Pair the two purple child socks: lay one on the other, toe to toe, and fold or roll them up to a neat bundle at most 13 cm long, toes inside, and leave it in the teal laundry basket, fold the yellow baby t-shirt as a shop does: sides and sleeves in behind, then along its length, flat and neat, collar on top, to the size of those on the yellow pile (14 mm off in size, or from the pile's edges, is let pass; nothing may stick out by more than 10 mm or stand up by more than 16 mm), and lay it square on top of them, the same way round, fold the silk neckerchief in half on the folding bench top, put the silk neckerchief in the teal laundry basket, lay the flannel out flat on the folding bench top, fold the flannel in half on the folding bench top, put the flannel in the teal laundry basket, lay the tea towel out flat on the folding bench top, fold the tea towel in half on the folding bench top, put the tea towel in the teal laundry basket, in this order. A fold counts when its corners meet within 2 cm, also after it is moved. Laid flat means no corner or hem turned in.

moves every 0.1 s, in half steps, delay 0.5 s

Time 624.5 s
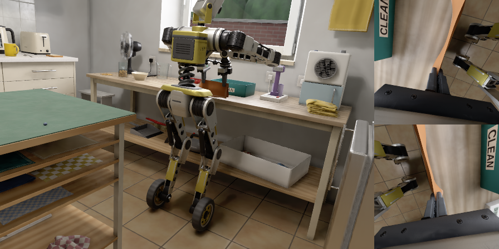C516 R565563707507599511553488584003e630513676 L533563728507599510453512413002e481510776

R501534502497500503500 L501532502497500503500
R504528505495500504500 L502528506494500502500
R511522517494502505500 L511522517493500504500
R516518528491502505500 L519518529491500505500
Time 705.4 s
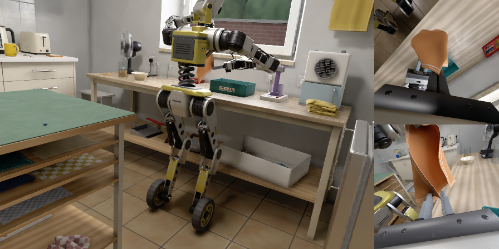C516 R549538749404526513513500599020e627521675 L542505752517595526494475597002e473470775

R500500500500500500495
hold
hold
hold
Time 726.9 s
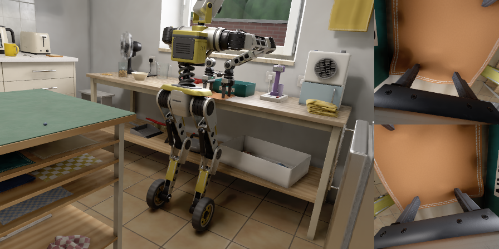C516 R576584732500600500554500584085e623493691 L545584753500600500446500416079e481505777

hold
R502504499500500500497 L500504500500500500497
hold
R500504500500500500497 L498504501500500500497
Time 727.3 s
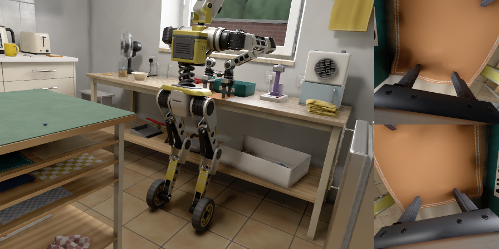C516 R576584732500600500554500584080e623493691 L545584753500600500446500416076e481505777

Re497494505
R502504499500500500497 L499504498500500500497e501498502
hold
R501504502500500500497 L500504500500500500497
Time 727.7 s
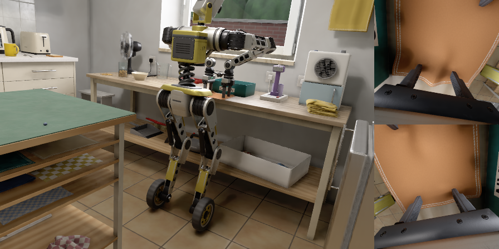C516 R576584732500600500553500585074e623493691 L545584753500600500446500416071e481505777

hold
R500504500500500500497 L498504501500500500497
hold
R500504500500500500497 L498504501500500500497
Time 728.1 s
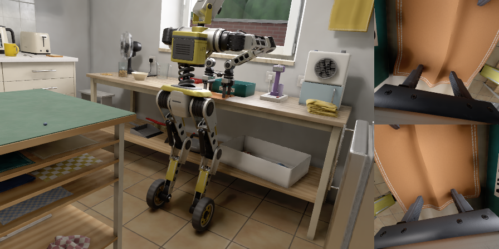C516 R576584732500600500553500585069e623492692 L545584753500600500446500416065e481504777

hold
R502504499500500500497 L500504500500500500497
hold
R500504500500500500497 L500504500500500500497
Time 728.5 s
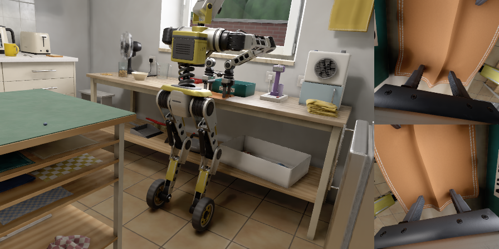C516 R576584732500600500553500585060e623492692 L545584753500600500446500416057e481504777

hold
R500504500500500500497 L500504500500500500497
hold
R500504500500500500497 L500504500500500500497
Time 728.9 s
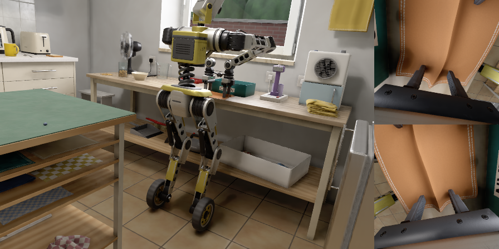C516 R576584732500600500553500585058e623492691 L545584753500600500446500416054e481504777

hold
R500504500500500500497 L500504500500500500497
hold
R502504499500500500497 L500504500500500500497
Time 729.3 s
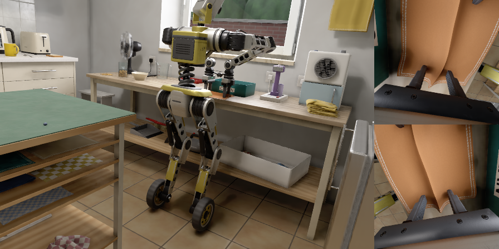C516 R576584732500600500553500585052e623492692 L545584753500600500446500416049e481504777

hold
R500504500500500500497 L498504501500500500497
hold
R500504500500500500497 L500504500500500500497
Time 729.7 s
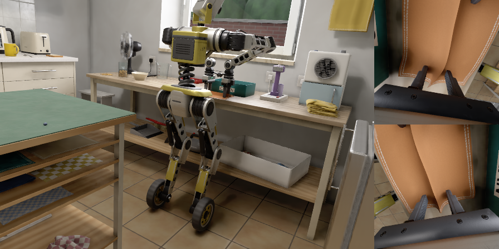C516 R576584732500600500554500584047e623492692 L545584753500600500446500416043e482504777

hold
R500504500500500500497 L500504500500500500497
hold
R500504500500500500497 L500504500500500500497
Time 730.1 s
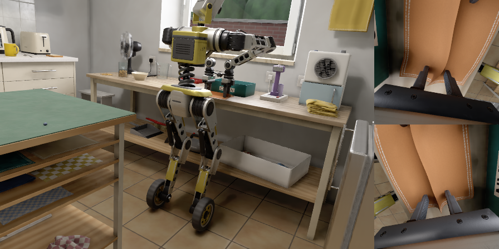C516 R576584732500600500554500584041e623492692 L545584753500600500446500416038e481504777

hold
R502504499500500500497 L500504500500500500497
hold
R500504500500500500497 L500504500500500500497
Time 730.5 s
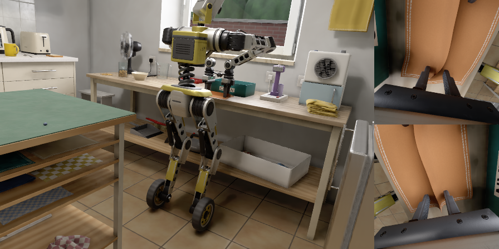C516 R576584732500600500554500584036e623492692 L545584753500600500446500416032e482504777

hold
R500504500500500500497 L498504501500500500497
hold
R500504500500500500497 L500504500500500500497
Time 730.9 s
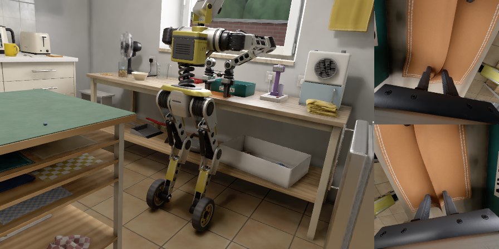C516 R576584732500600500554500584030e623492691 L545584753500600500446500416027e482504777

hold
R500504500500500500497 L500504500500500500497
hold
R501504502500500500497 L500504500500500500497
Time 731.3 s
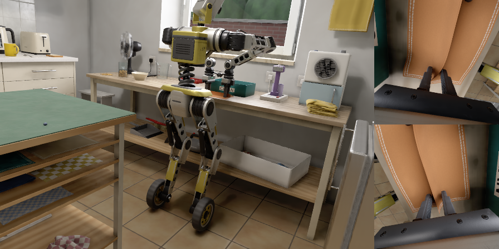C516 R576584732500600500554500584022e623492691 L545584753500600500446500416020e481504777

hold
R502504499500500500497 L498504501500500500497
hold
R500504500500500500497 L501504502500500500497
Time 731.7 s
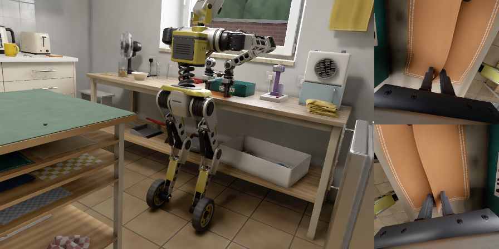C516 R576584732500600500554500584020e623492692 L545584753500600500446500416017e482504777

hold
R500504500500500500497 L500504500500500500497
hold
R502504499500500500495 L498504501500500500495
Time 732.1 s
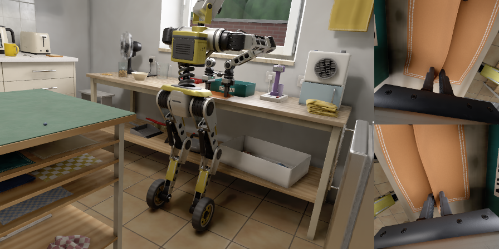C516 R576584732500600500554500584013e623492691 L545584753500600500446500416011e481504777

R502504499500500500495
hold
hold
hold
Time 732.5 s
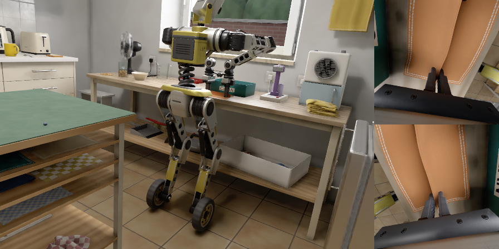C516 R576584732500600500554500584010e623492691 L545584753500600500446500416006e482504777

hold
R500496500 L500496500
R502488499 L500488500
R500476500 L500476500
R500468500 L500468500
R503464500 L502464499
R502464499 L503464497
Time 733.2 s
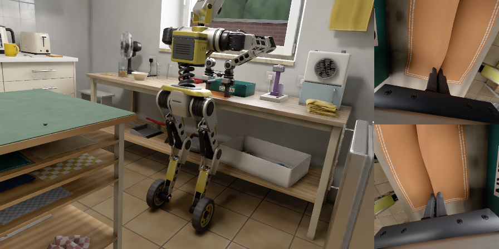C516 R576584732500600500554500584003e623492691 L545584753500600500446500416002e481504777

R500462500 L502464499
R503464500 L503462500
R505462503 L506462500
R508462504 L510462502
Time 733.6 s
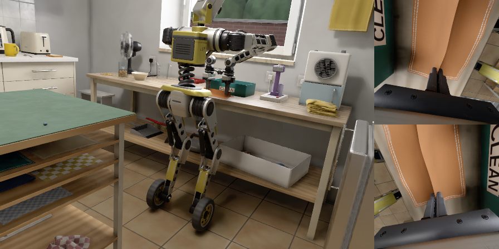C516 R576578732500600500554500584003e624489690 L545578753500600500446500416002e481501778

R514462507 L514462507
R518462511 L518462511e508476501
R520466517 L519464516e513474500
R519470523 L520468520
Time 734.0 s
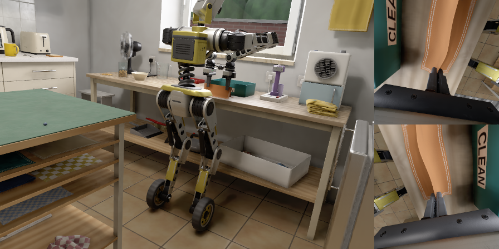C516 R577568732500600500554500584003e625484688 L546569753500600500446500416002e480497778

R522476532 L523476530
R526480540 L526482540
R530486548e487498516 L530486548
R530490551e486498517 L533490551
